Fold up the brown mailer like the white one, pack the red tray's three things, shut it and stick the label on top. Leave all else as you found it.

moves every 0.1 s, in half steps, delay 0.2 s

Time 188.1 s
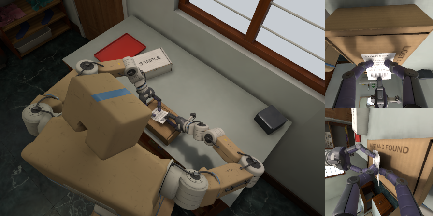C559 R516779402438554556540584463000t500492646i500506647e589724318 L501785416546579459567499574025t500521646i500479647e426707415

hold
hold
Rt500502499i500496498 L494490497
R496496501t500499500i500499500 L497478494t500502501
Rt500498500i500502500 L514476480
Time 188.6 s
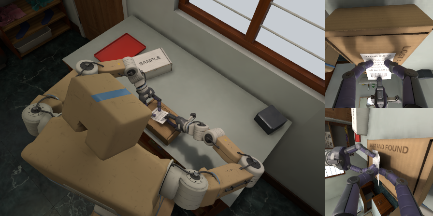C559 R516779402438554556540584463000t500492646i500506647e589724318 L501785416546579459567499574026t500521646i500479647e425707415

R496496501t500496500i500505500 L529488466t500500499
R496498499t500490500i500512500 L524504471t500499500
Rt500493500i500513499 L513514482
Ri500511499 L501518493
Ri500507499 L497516497
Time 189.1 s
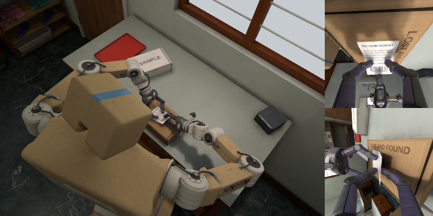C559 R516779403438554556540584463015t500483646i500515646e588724318 L506784411545579459567500574026t500521646i500479647e428707414

Ri500503500 Lt500501500
Lt500502500
R501496499i500498500 L493508499
R503496497i500497500 Lt500503501
R506496494i500495500
